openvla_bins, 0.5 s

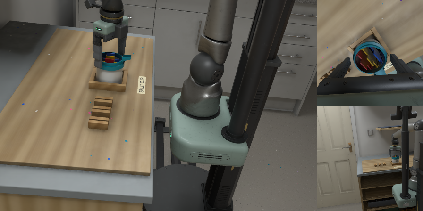R -149 -148 1040, -11 82 55, 51 -43 74, 104. Camera 569, 12 -82 -55

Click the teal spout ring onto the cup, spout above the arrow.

131 108 114 128 128 128 241
